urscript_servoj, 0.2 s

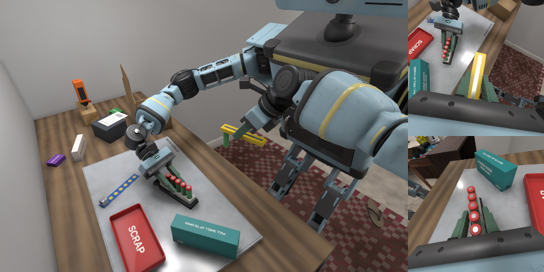R joints 92 40 -83 69 -45 72 -95, 537 -158 62, -24 79 -56, 96 29 1, 31. L joints 121 22 -85 127 -101 63 36, 360 -68 241, 17 -55 -82, -96 -28 -1, 24. Torso joints 424. Base. Camera 736 298 591, -46 -68 -57, -81 58 -3
servoj([1.6093, 0.7011, -1.4493, 1.2051, -0.7892, 1.2590, -1.6563]) # right
rq_move(183) # right
servoj([2.1165, 0.3901, -1.4899, 2.2166, -1.7653, 1.0931, 0.6295]) # left
rq_move(199) # left
set_torso([0.424])
set_base([0.000, 0.000, 0.0000])

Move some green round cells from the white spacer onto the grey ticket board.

servoj([1.6087, 0.7016, -1.4495, 1.2078, -0.7895, 1.2572, -1.6550]) # right
rq_move(224) # right
rq_move(221) # left
